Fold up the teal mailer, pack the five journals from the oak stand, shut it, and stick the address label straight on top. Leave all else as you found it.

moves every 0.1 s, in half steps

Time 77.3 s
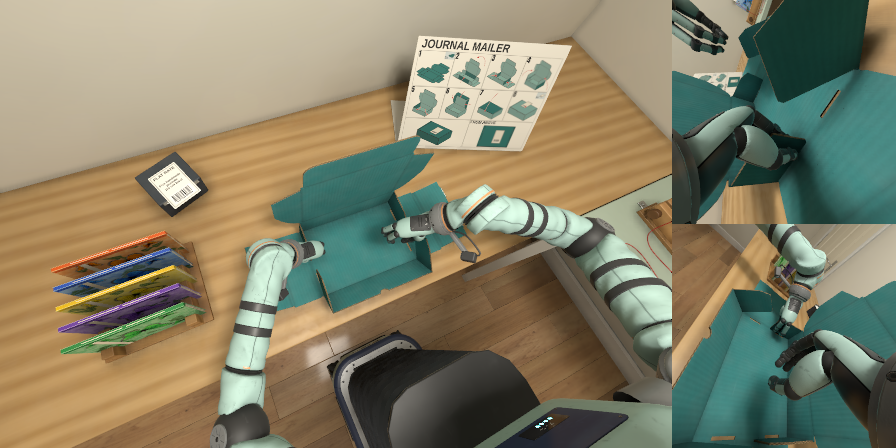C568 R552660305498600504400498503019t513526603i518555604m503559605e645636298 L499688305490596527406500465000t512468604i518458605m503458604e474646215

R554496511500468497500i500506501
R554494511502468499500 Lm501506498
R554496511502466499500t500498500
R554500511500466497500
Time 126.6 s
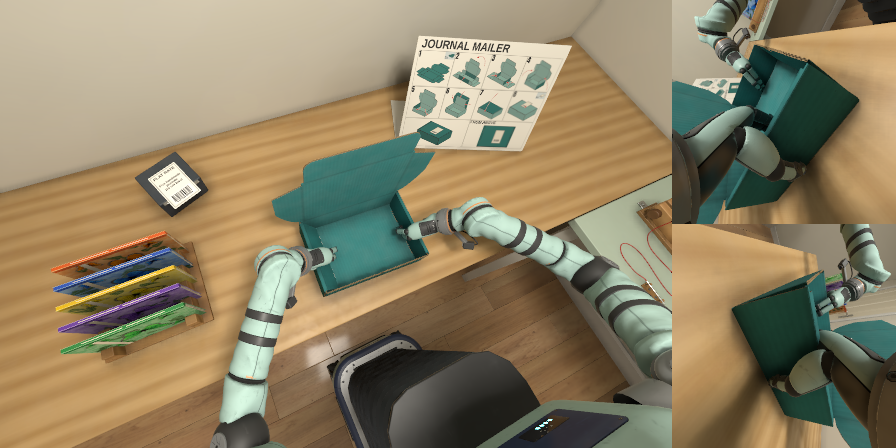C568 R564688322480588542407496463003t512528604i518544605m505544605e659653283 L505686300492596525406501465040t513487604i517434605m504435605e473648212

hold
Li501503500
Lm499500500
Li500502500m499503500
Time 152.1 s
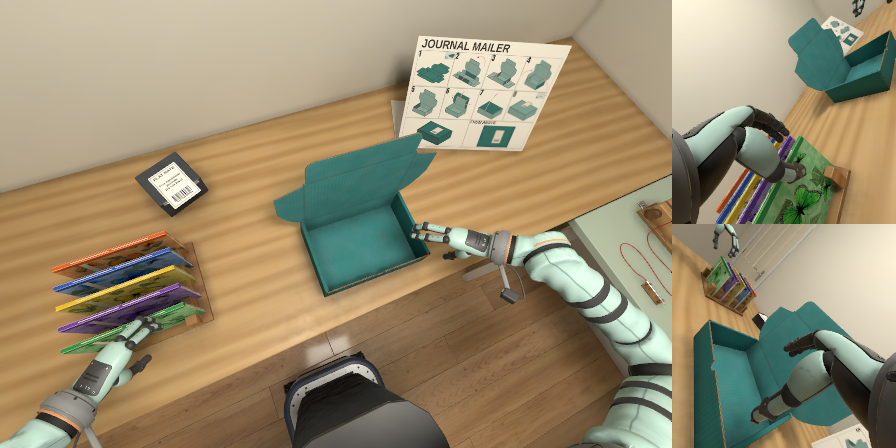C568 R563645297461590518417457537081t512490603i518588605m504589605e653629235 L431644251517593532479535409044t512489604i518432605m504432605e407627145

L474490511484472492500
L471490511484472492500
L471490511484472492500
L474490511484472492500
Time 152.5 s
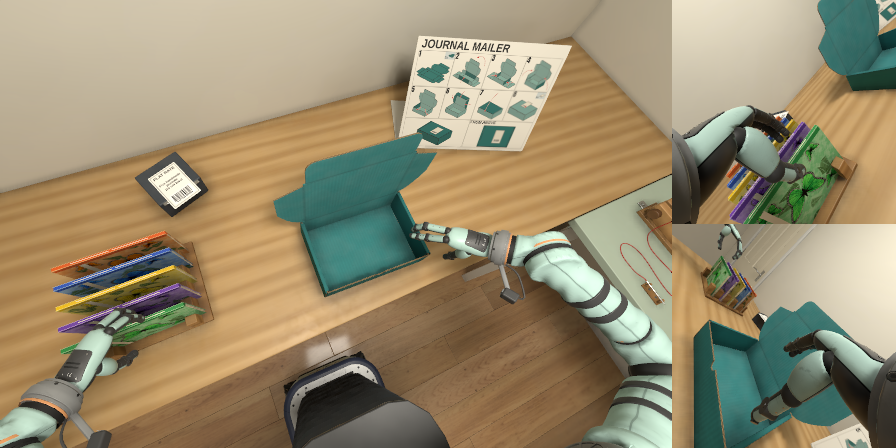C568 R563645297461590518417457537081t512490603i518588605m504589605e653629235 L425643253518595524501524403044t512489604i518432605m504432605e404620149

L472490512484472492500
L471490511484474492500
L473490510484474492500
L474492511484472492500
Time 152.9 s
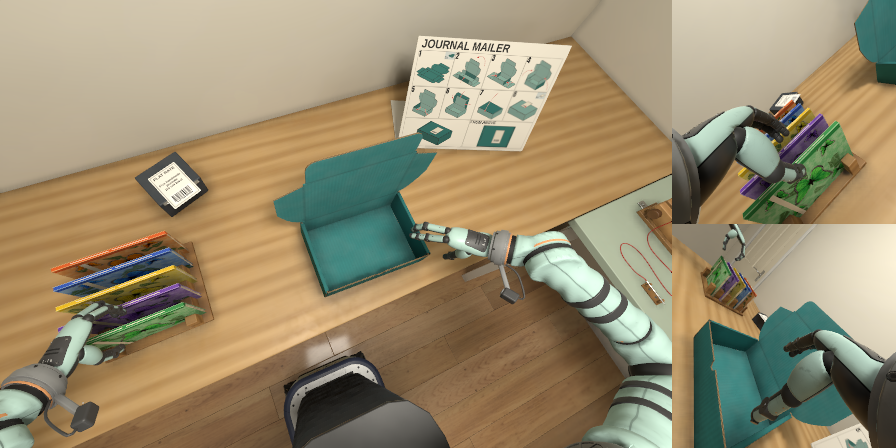C568 R563645297461590518417457537081t512490603i518588605m504589605e653629235 L418641256521597516523511403044t512489604i518432605m504432605e402613154

L474496511484474492500
L480514507488480494500
L488530504493488497500
L494522499497494500500
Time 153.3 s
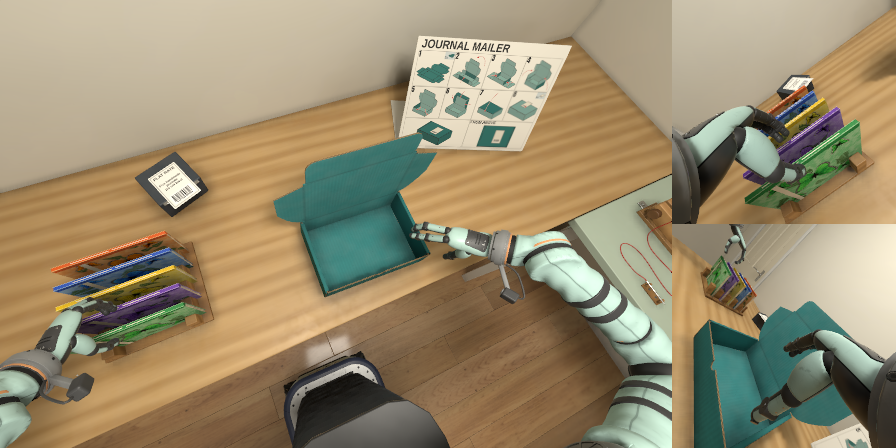C568 R563645297461590518417457537081t512490603i518588605m504589605e653629235 L414645258524597510538500407044t512489604i518432605m504432605e401612159

hold
hold
L502496499500500500500
hold
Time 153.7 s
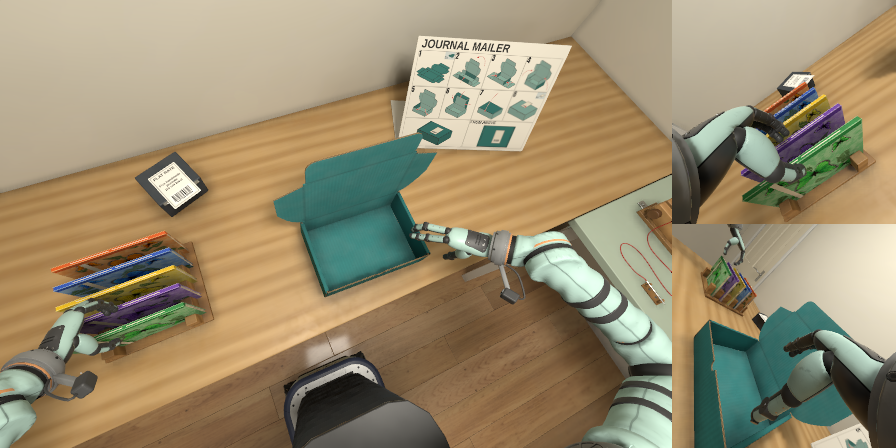C568 R563645297461590518417457537081t512490603i518588605m504589605e653629234 L414646258524597510539500408044t512489604i518432605m504432605e401613159

hold
hold
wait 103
L500508497t501496500i500504500m500504500
L502520496t501495500i500505500m500505500
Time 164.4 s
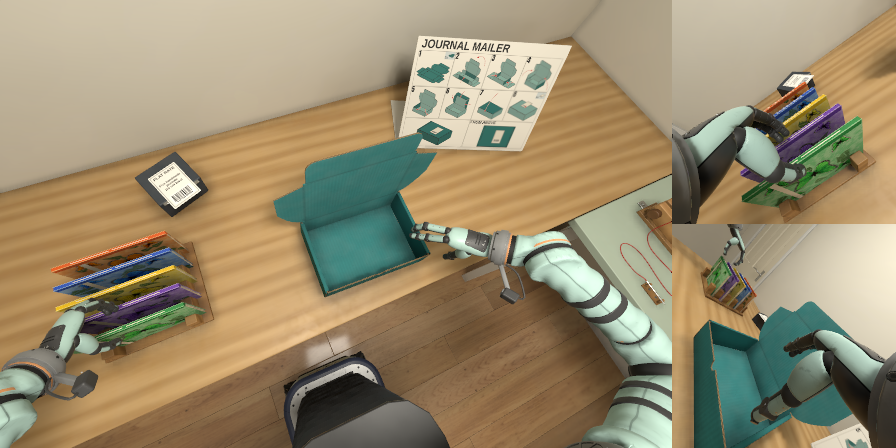C568 R563645297461590518417457537081t512490603i518588605m504589605e653629235 L414647258524597510539500408043t512488604i518433605m504433605e401613159

L502522496i500505500m500505500e504524499
L502522499t500496500i500505500m500505500
L500522497t500497500i500505500m500505500
L500522497t500497500i500505500m500505500
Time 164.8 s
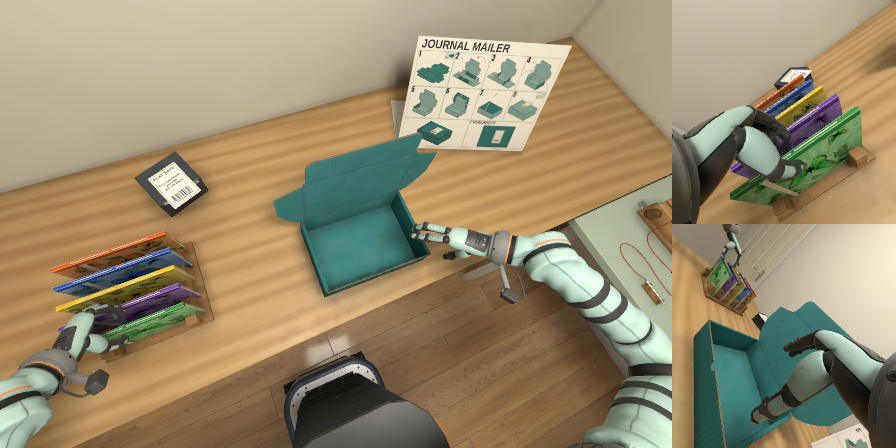C568 R563645297461590518417457537081t512490603i518588605m504589605e653629234 L414652258524597510539500408031t513483604i518439605m504440605e402618158

L502522499t500497500i500505500m500505500
L502522499t500497500i500505500m500505500
L500518497t500497500i500505500m500505500
L500512497t500497500i500505500m500505500
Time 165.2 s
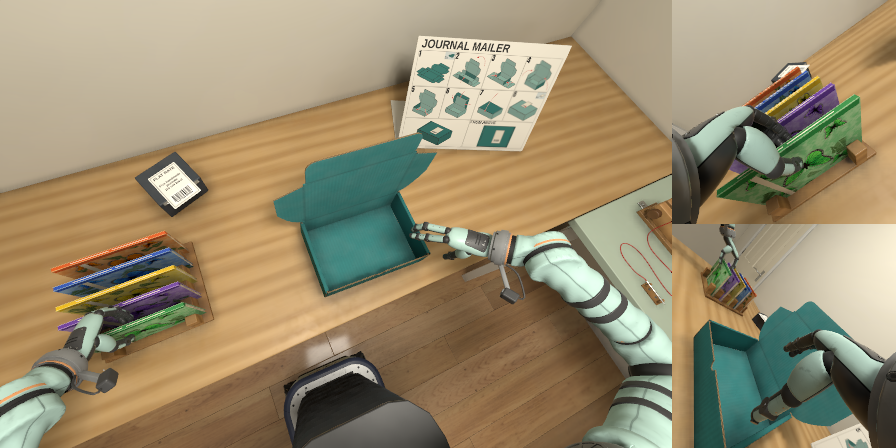C568 R563645297461590518417457537081t512490603i518588605m504589605e653629234 L414658258524597510539500408022t513480604i518445605m504446605e403621158

L502506499t500496500i500505500m500505500
Li500505500m500505500
Lt500496500i500505500m500505500
Lt499496500i500505500m500505500
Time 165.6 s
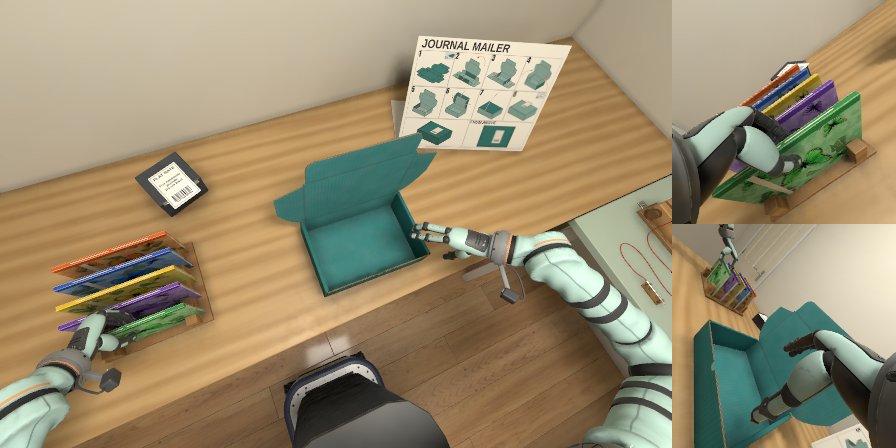C568 R563645297461590518417457537081t512490603i518588605m504589605e653629235 L414659258523597510539500408012t513476604i518451605m504452605e403621158

Lt499496500i500505500m500505500
L500496497t500496500i500506500m500505500
Lt500496501m499500500
Lt501495499i500504498m500502498
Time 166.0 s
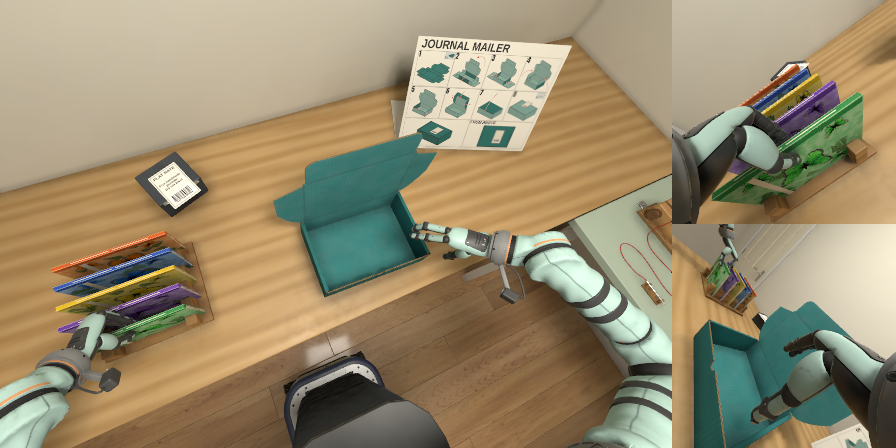C568 R563645297461590518417457537081t512490603i518588605m504589605e653629234 L414659258524597510539500408005t513473605i518455606m504455606e403621158

L500498497t502484494i499510495m500506496
Lt503475488i498517491m501510495
Lt503472486i498518490m501510495
Li498519490m501511495
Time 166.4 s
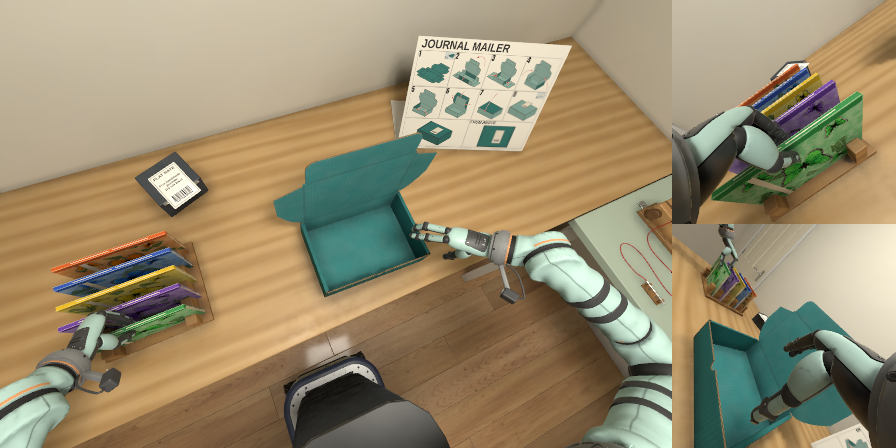C568 R563645297461590518417457537081t512490603i518588605m504589605e653629234 L414659258524597510539500408002t513471604i518456605m505456605e403621158

Lt503473487
hold
hold
hold
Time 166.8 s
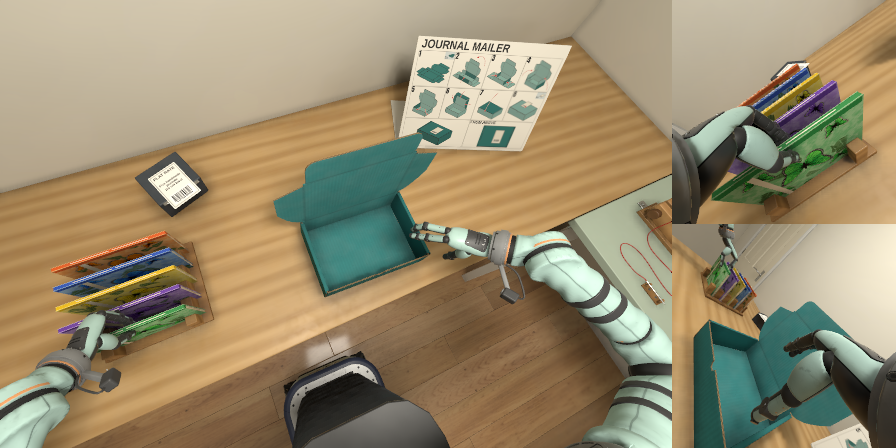C568 R563645297461590518417457537081t512490603i518588605m504589605e653629234 L414659258523597510539500408002t513471604i518457605m507456605e403621158

L500496497
L499496496
hold
hold
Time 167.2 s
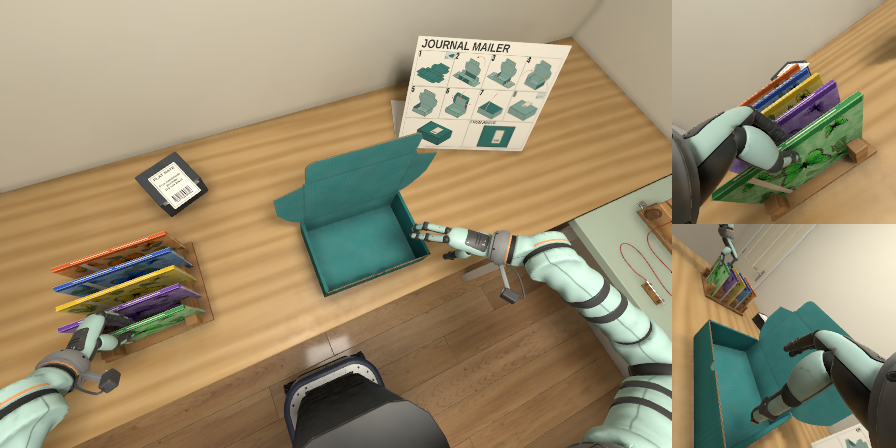C568 R563645297461590518417457537081t512490603i518588605m504589605e653629234 L414659257523597510539500408002t513471604i517457605m507456605e403621158

hold
hold
Lt504472487i498518491m497511494
hold
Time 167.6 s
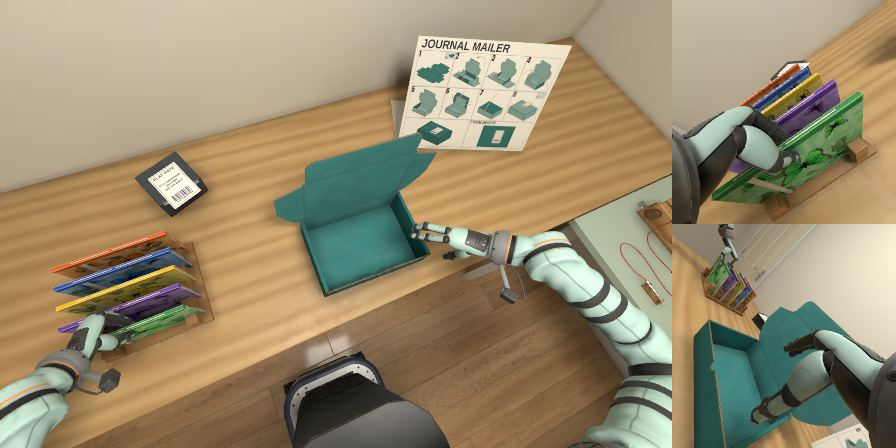C568 R563645297461590518417457537081t512490603i518588605m504589605e653629234 L414659257523597510539500408002t513471604i518457605m507456605e403621158

hold
hold
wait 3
L500476497
L500452497
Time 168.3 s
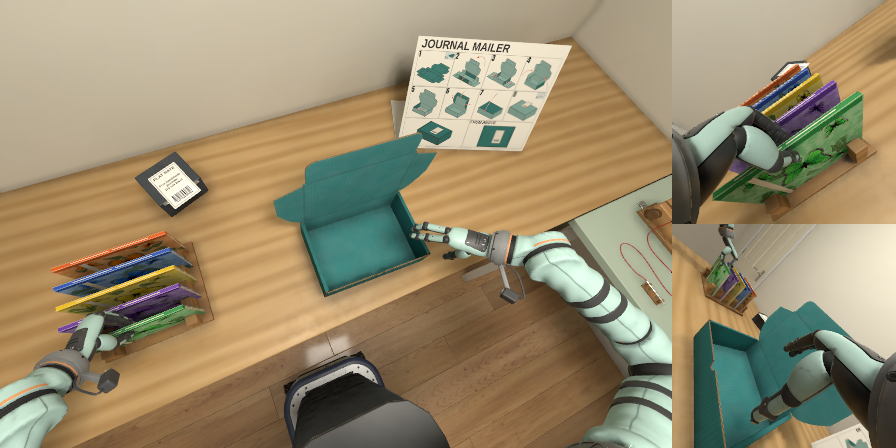C568 R563645297461590518417457537081t512490603i518588605m504589605e653629234 L414657257524597510539500408002t513471604i519457605m506456605e403620158

L502424496
L506404498
L530410511
L555430522502500499500
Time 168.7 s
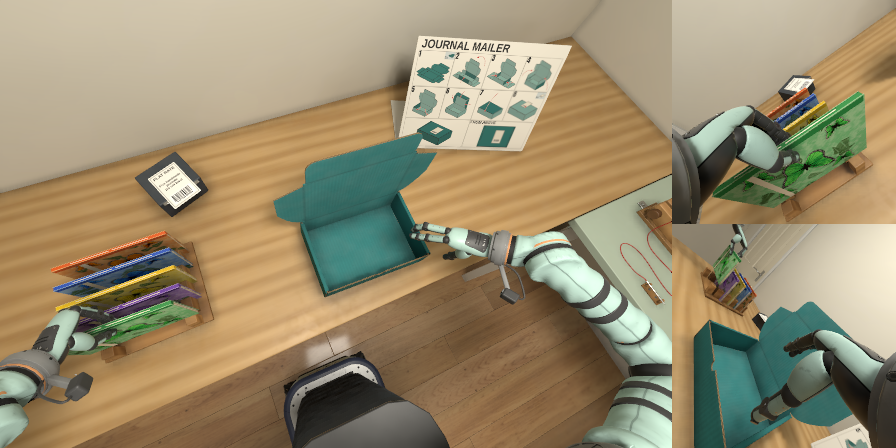C568 R563645297461590518417457537081t512490603i518588605m504589605e653629234 L417639258523597510539500408002t513471604i519457605m506456605e401610160

L576460532
L590486537503502500500e506522574
L597494539e511532581
L597494539503502500500
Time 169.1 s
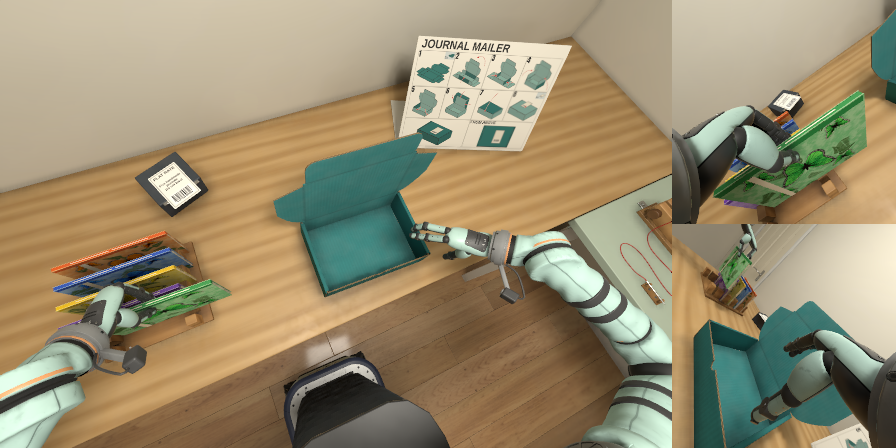C568 R563645297462590518417457537081t512490603i518588605m504589605e653629235 L435635267523597511538501408002t513471604i519457605m506456605e402612175

L595494538503502500500
L597496536503502500500
L595496538503502500500
L595496538504502499500
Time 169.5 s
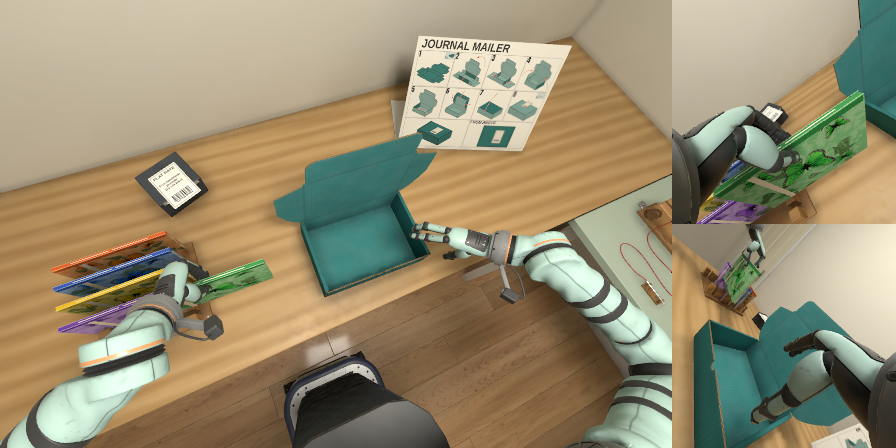C568 R563645297461590518417457537081t512490603i518588605m504589605e653629234 L456635276522597512537503407002t513471604i519457605m506456605e408615195

L595494538t505472486i497517491e551514586
L594494536503502500500
L594496536504502502500
L595496538
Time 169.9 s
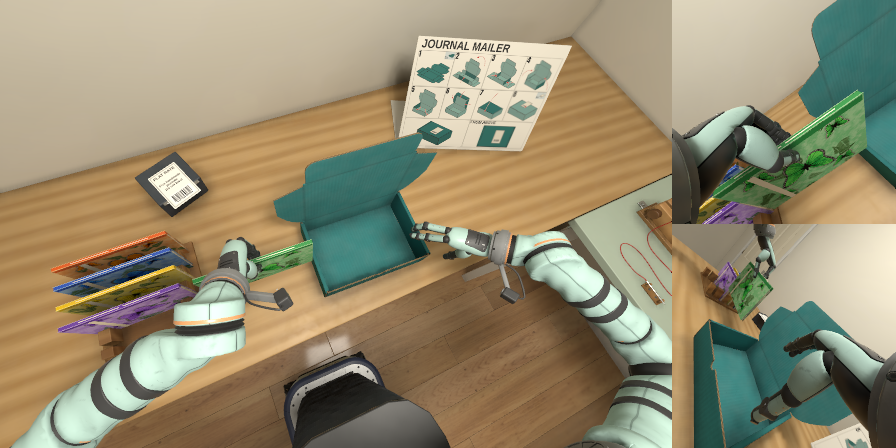C568 R563645297461590518417457537081t512490603i518588605m504589605e653629234 L478635286522597514536505407002t514471604i519457605m506456605e420617214

L594496539504500499500
L593496537504502499500
L593494537
L592494536503500500500
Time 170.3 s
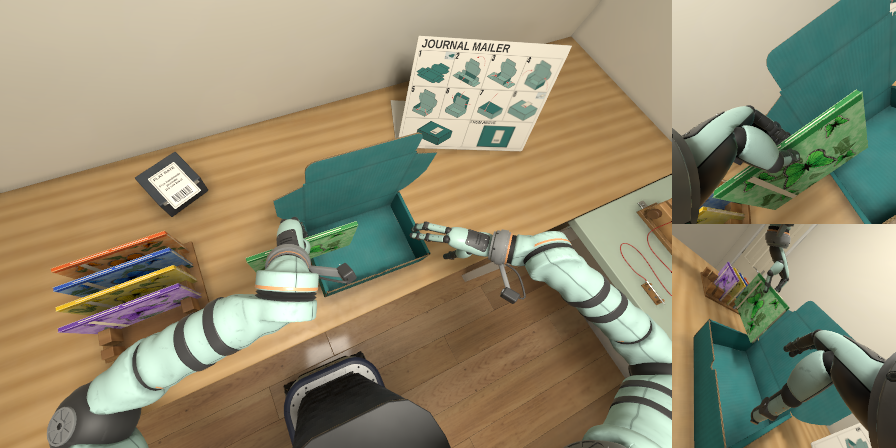C568 R563645297461590518417457537081t512490603i518588605m504589605e653629234 L499634295521597515535507407002t514471604i519456605m506456605e436615229

L592496536504500499500
L593496537504502499500
L593496537504502499500
L590496537504502499500
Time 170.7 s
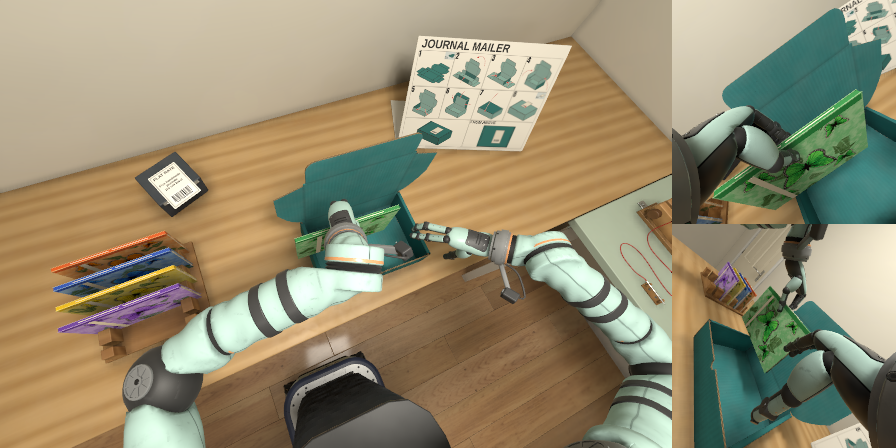C568 R563645297461590518417457537081t512490603i518588605m504589605e653629234 L520634304521596517535509407002t514471604i519456605m506456605e456613239

L575494530
L555494522
L528496512
hold
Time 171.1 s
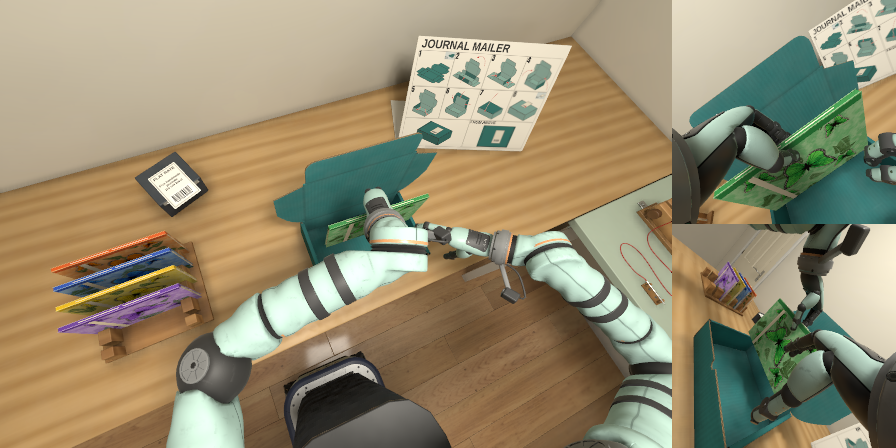C568 R563645297461590518418457537081t512490603i518588605m504589605e653629234 L533634310520596517534510406002t514471604i519456605m506456605e469610242

hold
L496496498502500499500
hold
hold
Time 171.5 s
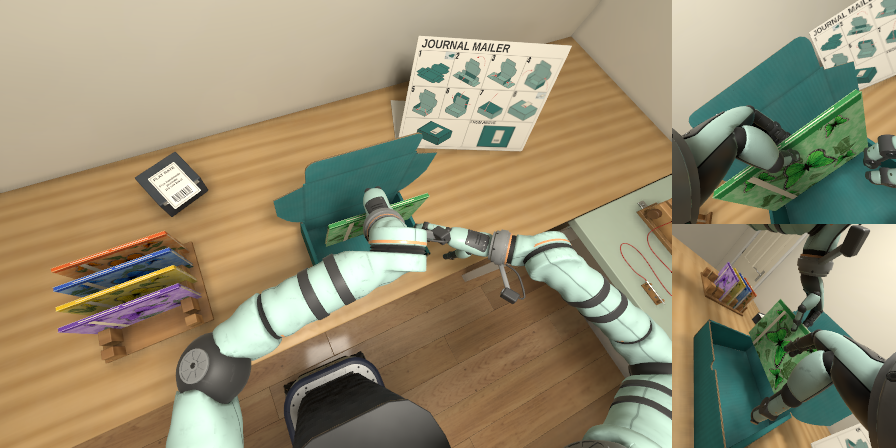C568 R563645297461590518417457537081t512490603i518588605m504589605e653629234 L533634310521596518534510407002t514471604i519456605m506456605e469610242

hold
hold
hold
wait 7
Lm498512493
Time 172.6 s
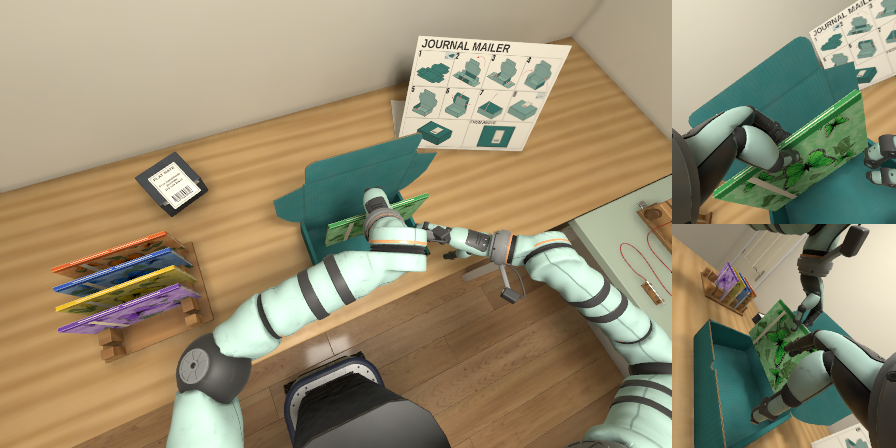C568 R563645297461590518418457537081t512490603i518588605m504589605e653629234 L533634311521596518534510407002t514471604i519456605m506456605e469610242

hold
hold
hold
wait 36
L496518505508500504500
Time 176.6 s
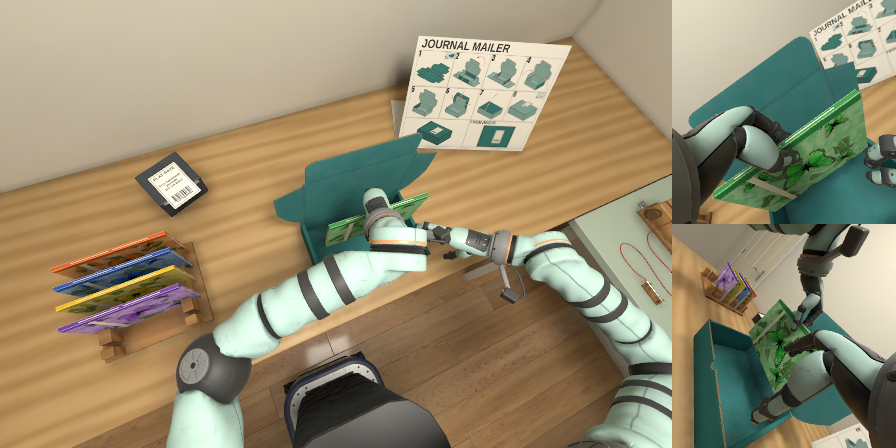C568 R563645297461590518418457537081t512490603i518588605m504589605e653629234 L533635311521596519534511407002t514471604i519456605m506456605e469610242

L494544512516500506500
L492556516519500506500
L493562517522500507500
L496564512525500507500
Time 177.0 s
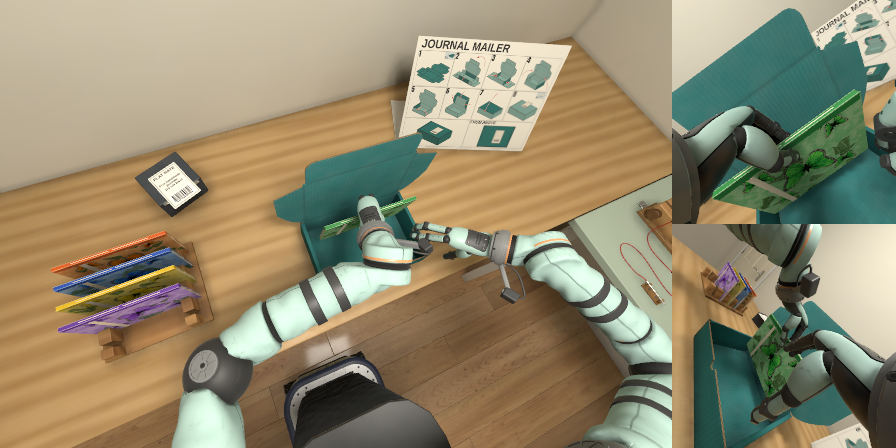C568 R563645297461590518418457537081t512490603i518588605m504589605e653629234 L531649316515593533533527410002t514471604i519456606m506456605e469618240

L498564504526500509500
L500560493529500509500e505538489
L502556482530500511500e506538488
L505546477530500511500e510538486
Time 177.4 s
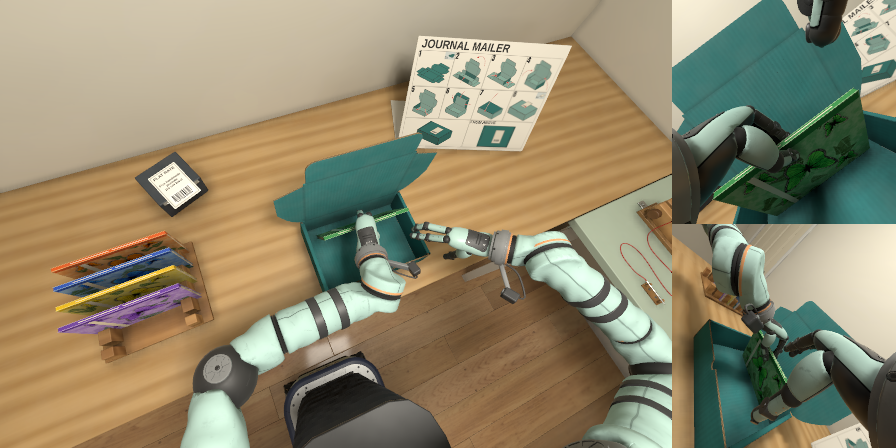C568 R563645297461590518418457537081t512490603i518588605m504589605e653629234 L532662315507585552530548418002t514470604i519456606m506456605e469627237

L507536475529500509500e512536486
L507526478522500507500
L504518482515500504500
hold
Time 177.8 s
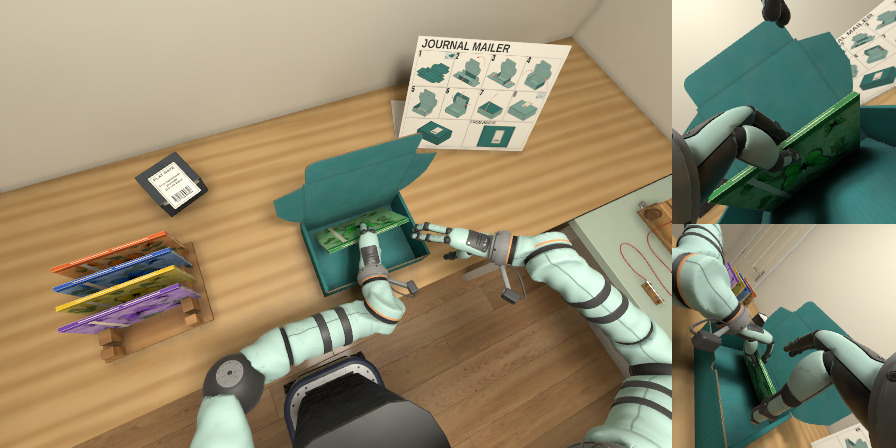C568 R563645297461590518418457537081t512490603i518588605m504589605e653629235 L533667311504576565527562426002t514471604i519456605m506456605e471633234

L498502497501500502500
L497500500
hold
hold
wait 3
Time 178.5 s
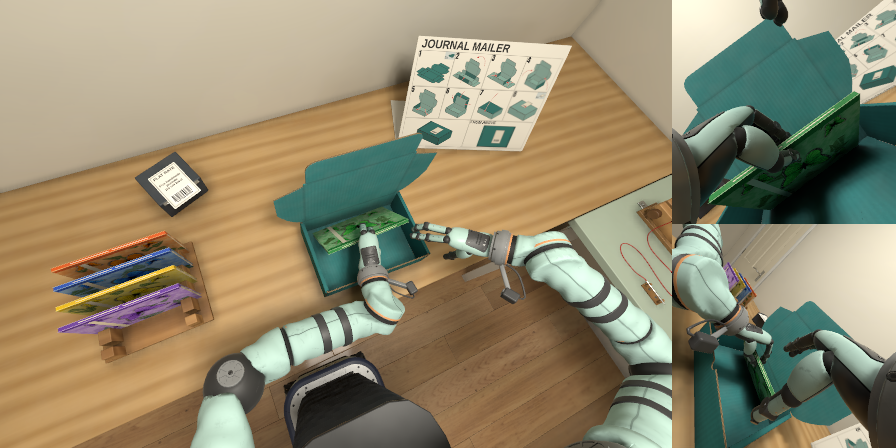C568 R563645297461590518418457537081t512490603i518588605m504589605e653629235 L533667311503576565527562426002t514471604i519456605m506457605e471634234

L501508492494498499500t502480492i498512495m499509496
L504516482488494501500t501494498i499504499m499502499
L506520481487494502500t500501500i500499500m500499500
L506522484487496502500i499498500m500498500
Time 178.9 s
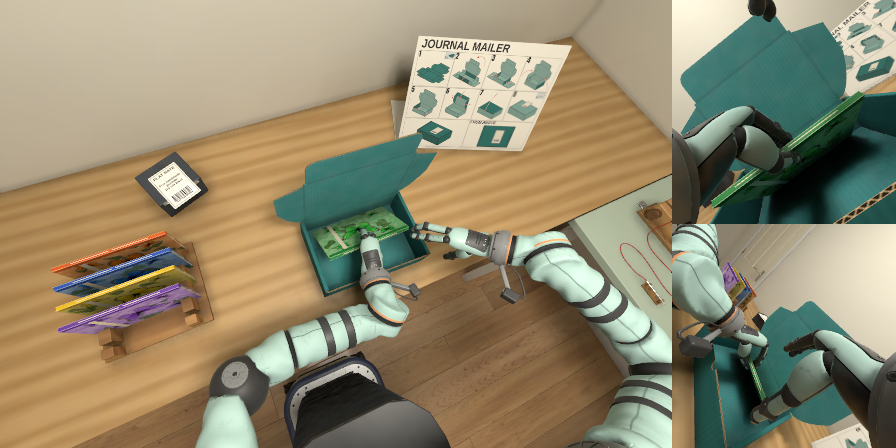C568 R563645297461590518418457537081t512490603i518588605m504589605e653629235 L534671308501580560529557423005t514474605i519456606m505456605e473636233

L504522485485496503500t501500499i500497500m501498500
L504522485485496503500t501500499i500497500m501498500e517502500
L504524488487496502500t500503500i500491500m500492500e518492504
L503524490487496502500t499508500i501484499m499487500e520486508
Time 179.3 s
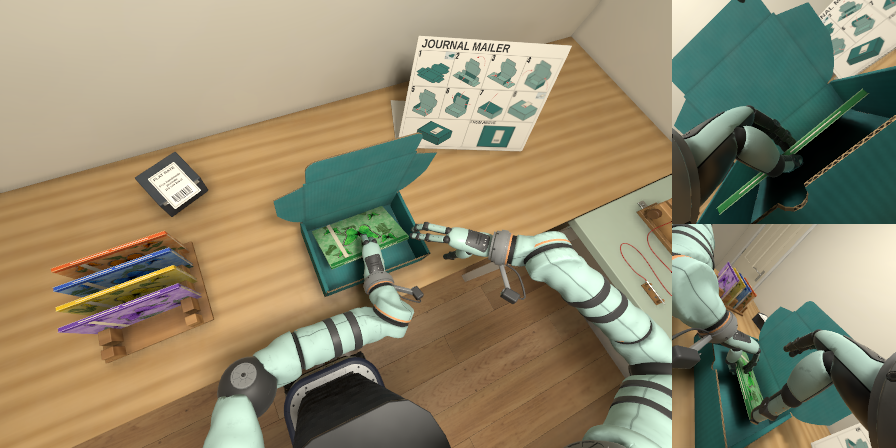C568 R563645297461590518418457537081t512490603i518588605m504589605e653629235 L535677305497586551530549418014t514478604i519451606m507451605e476637233

L504522492485496503500t499514499i499480498m497479499e520486508
L501520494485496503500t499517499i499485499m497484499e519488506
L499518496487496502500t499515499m498491500e518490504
L501520494487496502500i499498501m499498500e521490502
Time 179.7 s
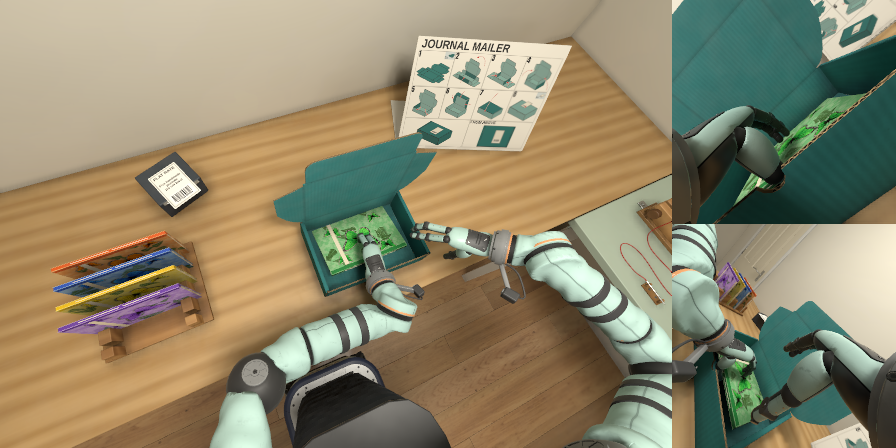C568 R563645297461590518418457537081t512490603i518588605m504589605e653629235 L536683304494591542532541415050t513495604i518432604m504432605e480634234

L500518497485496503500e521494502
L500514497486498505500t499500500m500501500e520494501
L501506494486498505500t500494501e518492502
L500496493487498502500t500493501e512484506
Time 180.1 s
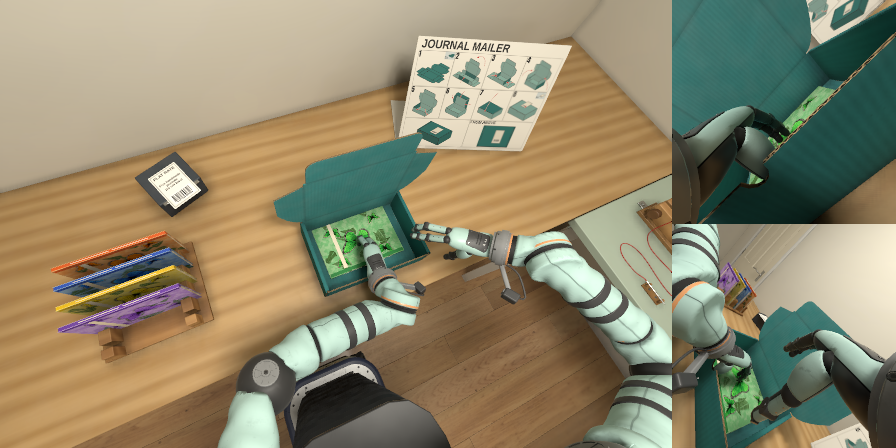C568 R563645297461590518418457537081t512490603i518588605m504589605e653629235 L536686303490595531533532411051t513496604i518432605m503432605e484632234

L498464497493498500500t500493501e499466516
L496426501498500501500e486450522
L491404501t500497500e479450522
L486396500500500500500e471456518
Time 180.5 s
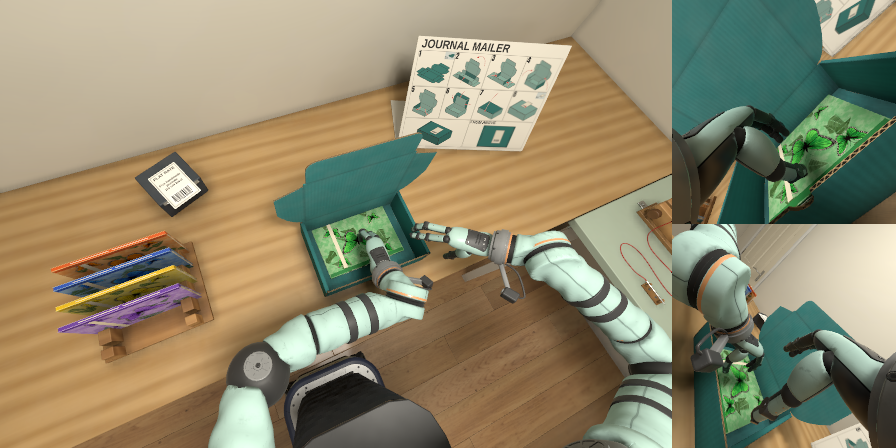C568 R563645297461590518418457537081t512490603i518588605m504589605e653629235 L535673304490596528533530410044t513489605i518432605m503432605e480623239

L463404492499498498500e450464513
L438422485498498497500e426472506
L415448477497500492500e406486496
L400470473497500492500e394494485
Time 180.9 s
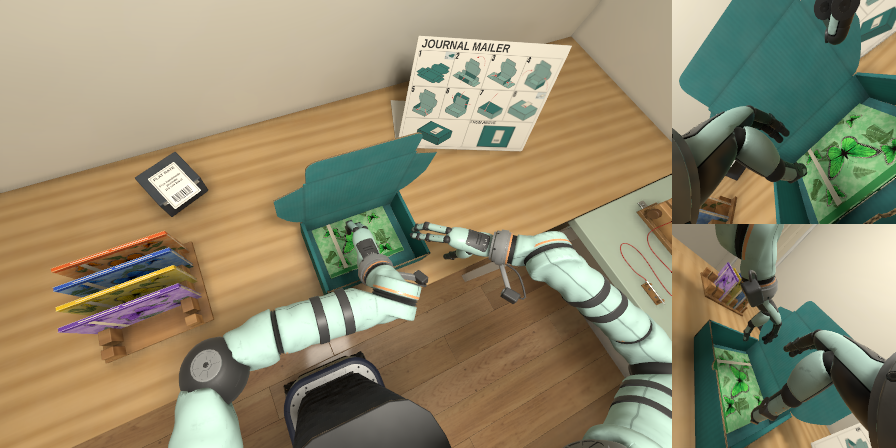C568 R563645297461590518418457537081t512490603i518588605m504589605e653629235 L523657301493596527534527410044t513489604i518432605m503432605e464617239

L395482469495500493500e394496475
L395482469494498492500e397494465
L395482469494498492500e398492457
L396484468494500492500e402490449
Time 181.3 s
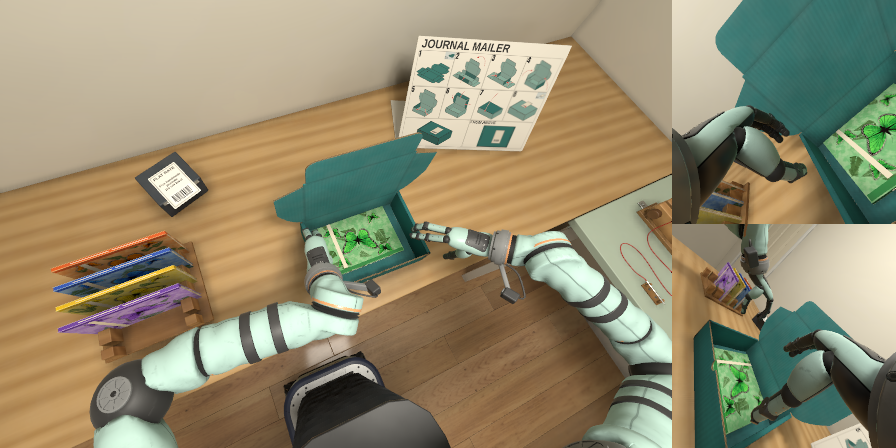C568 R563645297461590518418457537081t512490603i518588605m504589605e653629234 L501653294499597524536522409044t513489604i518432605m503432605e440616232

L394484468495500493500e407486441
L394482468495498493500
L394484468494498492500
L395484469494500492500
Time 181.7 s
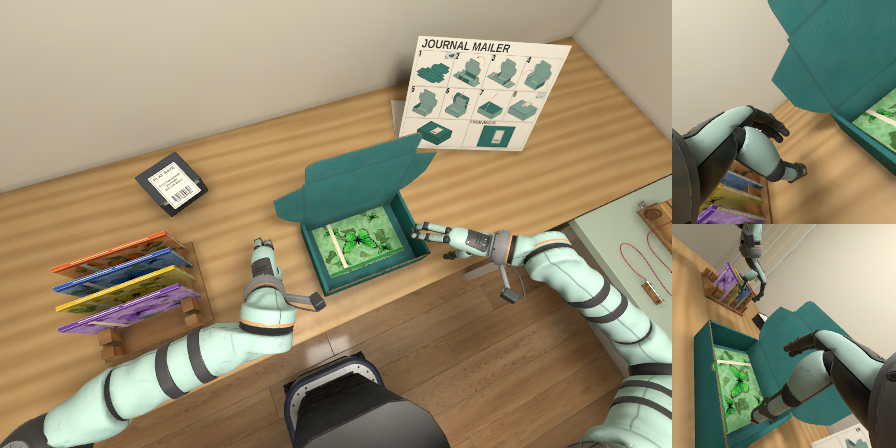C568 R563645297461590518418457537081t512490603i518588605m504589605e653629234 L478650287505598520537517409044t513489604i518432605m503432605e421613217

L395482469494500492500
L395482469494498492500
L396484468495498493500
L398484470495500493500
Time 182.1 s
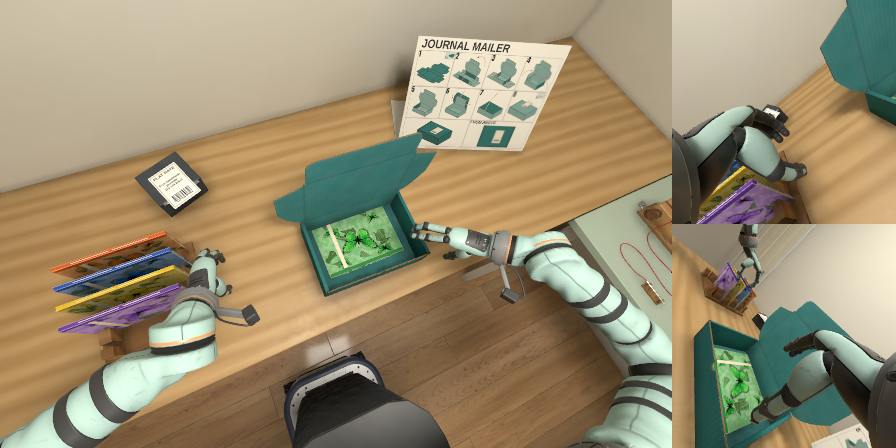C568 R563645297461590518418457537081t512490603i518588605m504589605e653629234 L455647280511598517538511408044t513489604i518432605m503432605e407607197

L398482470496500491500
L398482470496500491500
L398482470495500493500
L398482470495500493500
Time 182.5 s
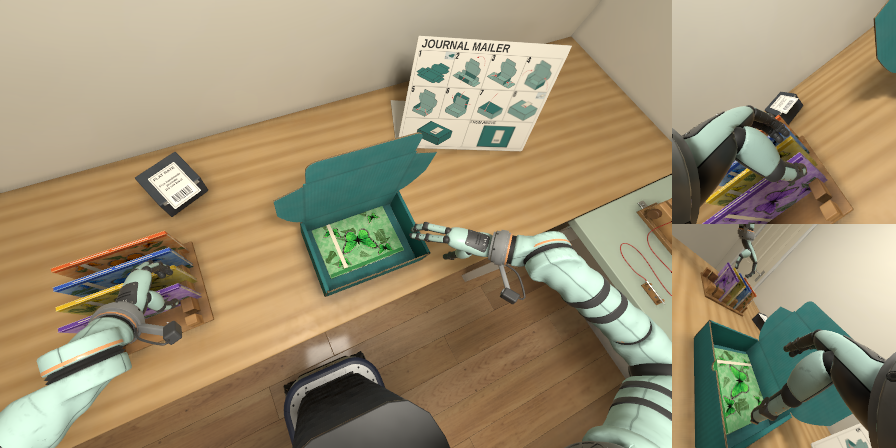C568 R563645297461590518418457537081t512490603i518588605m504589605e653629234 L433643273518598514538506408044t513489604i518432605m503432605e401600178

L398484470496498491500
L403488471497498492500
L427508476497500495500
L455528485
